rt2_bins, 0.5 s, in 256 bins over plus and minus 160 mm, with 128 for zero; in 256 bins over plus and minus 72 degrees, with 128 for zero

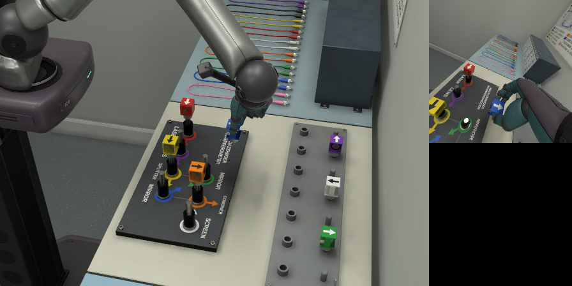R 516 38 158, -24 2 -97, 7 100 0, 24, tips 14 26 124, 24 65 125, 6 64 125, -10 42 56, -22 42 51. Base. Camera 679 -925 915, -16 75 -64, 98 22 0

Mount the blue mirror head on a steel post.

0 60 73 141 127 128 187 230 129 128 128 128 128 128 128 128 128 128 128 128 128 128 128 128 128 128
